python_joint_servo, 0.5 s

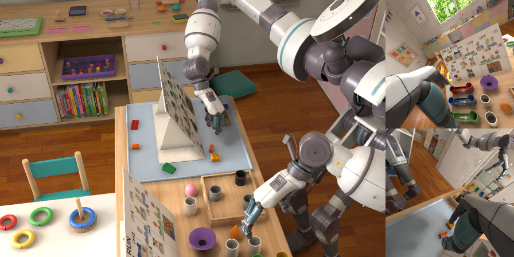R joints 14 112 -4 134 -50 36 109, 448 -292 113, 5 -1 -100, 2 100 -1, 24, tips 22 28 154, 22 89 155, 8 55 93. L joints 106 70 -59 126 65 -84 53, 660 298 274, 0 0 -100, -100 0 0, 119, tips 22 14 152, 30 -130 154, 6 -130 154. Torso joints 366. Camera 1242 889 1255, -39 -67 -63, -85 52 -2
right.servo_j([0.249, 1.955, -0.078, 2.340, -0.877, 0.622, 1.895])
right.gripper.move(0.024)
right.move_thumb(0.022, 0.028, 0.154)
right.move_index(0.022, 0.089, 0.155)
right.move_middle(0.008, 0.055, 0.093)
left.servo_j([1.842, 1.218, -1.026, 2.206, 1.128, -1.462, 0.924])
left.gripper.move(0.119)
left.move_thumb(0.022, 0.014, 0.152)
left.move_index(0.030, -0.130, 0.154)
left.move_middle(0.006, -0.130, 0.154)
torso.move(0.366)

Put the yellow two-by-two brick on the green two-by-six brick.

right.servo_j([-0.083, 2.282, 0.065, 2.381, -0.869, 0.087, 2.261])
right.move_index(0.021, 0.089, 0.155)
left.servo_j([1.841, 1.220, -1.025, 2.207, 1.129, -1.460, 0.925])
